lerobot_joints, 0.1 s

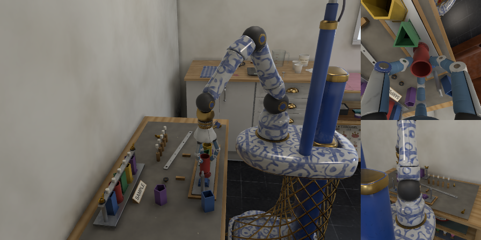R joints -28 20 15 116 -8 45 -72, 364 262 1000, 1 0 -100, -50 87 0, 37, tips 0 -26 146, 23 14 146, -23 14 146. Torso joints 590. Base. Camera 271 1263 1681, 17 -88 -45, -98 -17 -4
{"j1.pos": -27.6, "j2.pos": 19.9, "j3.pos": 15.5, "j4.pos": 116.0, "j5.pos": -7.8, "j6.pos": 44.5, "j7.pos": -72.2, "grip.pos": 26, "thumb_x.pos": 0.0, "thumb_y.pos": -25.8, "thumb_z.pos": 146.4, "index_x.pos": 23.0, "index_y.pos": 13.8, "index_z.pos": 146.0, "middle_x.pos": -23.2, "middle_y.pos": 13.8, "middle_z.pos": 146.3, "t1.pos": 589.6, "forward.pos": 0.0, "left.pos": 0.0, "turn_left.pos": 0.0}

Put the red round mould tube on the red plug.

{"j1.pos": -28.0, "j2.pos": 20.6, "j3.pos": 15.1, "j4.pos": 117.2, "j5.pos": -8.8, "j6.pos": 42.5, "j7.pos": -71.3, "grip.pos": 16, "thumb_x.pos": 0.0, "thumb_y.pos": -3.7, "thumb_z.pos": 136.4, "index_x.pos": -1.9, "index_y.pos": -1.2, "index_z.pos": 132.0, "middle_x.pos": 2.9, "middle_y.pos": -3.9, "middle_z.pos": 130.3, "t1.pos": 589.6, "forward.pos": 0.0, "left.pos": 0.0, "turn_left.pos": 0.0}
